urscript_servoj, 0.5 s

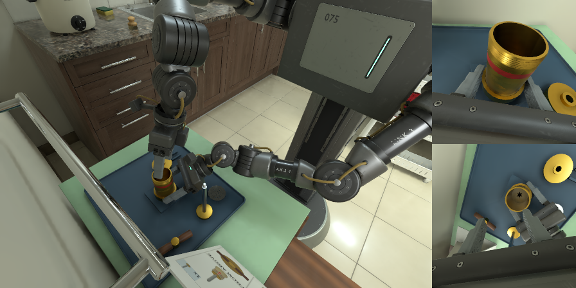R joints 106 17 -115 90 -66 1 35, 617 -155 178, 26 -1 -97, -76 -62 -19, 64. L joints 41 -11 -81 64 27 -48 -137, 616 -182 31, 83 -33 -45, -37 -93 0, 67. Torso joints 669. Base. Camera 767 173 590, -51 -50 -70, -73 68 4
servoj([1.8499, 0.2914, -2.0113, 1.5711, -1.1500, 0.0153, 0.6044]) # right
rq_move(107) # right
servoj([0.7165, -0.1846, -1.4168, 1.1119, 0.4630, -0.8321, -2.3860]) # left
rq_move(100) # left
set_torso([0.669])
set_base([0.000, 0.000, 0.0000])

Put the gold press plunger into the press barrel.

servoj([1.9184, 0.1028, -2.0675, 1.7866, -1.1293, -0.2474, 0.4325]) # right
rq_move(153) # right
servoj([0.7157, -0.1849, -1.4154, 1.1113, 0.4611, -0.8310, -2.3846]) # left
rq_move(128) # left
set_base([0.000, 0.000, -0.0002])
